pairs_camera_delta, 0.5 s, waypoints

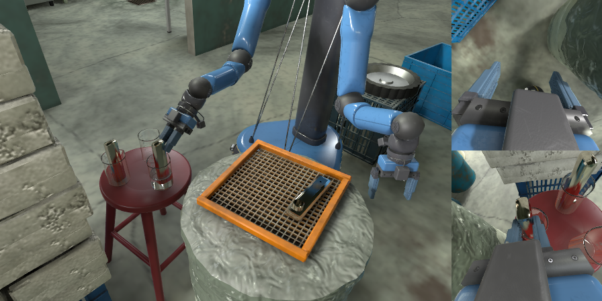R -199 -14 1049, -52 85 -10, -77 -41 50, 24. L 492 130 976, 3 87 48, -100 -2 9, 94. Camera 1303, 0 -78 -63

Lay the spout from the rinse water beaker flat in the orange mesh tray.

R: position x=+5 y=-89 z=-76 rotation rx=+0.5 ry=-3.5 rz=+0.3 grip=-23 | L: position x=+0 y=+0 z=+0
